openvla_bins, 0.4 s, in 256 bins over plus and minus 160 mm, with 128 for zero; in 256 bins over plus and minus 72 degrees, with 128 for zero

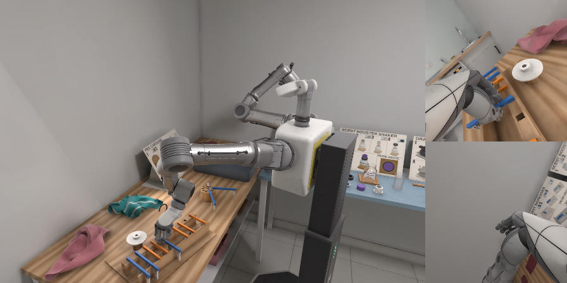R 419 -427 1761, -57 -37 73, 73 19 66, 104, tips 9 -10 133, 25 112 135, 7 113 135, -11 113 131. L -208 422 1159, -5 95 31, 62 -22 76, 10, tips 17 -38 134, 25 -63 135, 7 -65 135, -10 -44 71. Base. Camera 893, 0 -93 -36

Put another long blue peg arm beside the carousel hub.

128 128 128 128 128 128 255 128 128 128 128 128 128 128 128 128 128 128 128 128 128 128 128 128 128 0 129 125 128 128 132 127 128 133 127 128 128 128 128 128 128
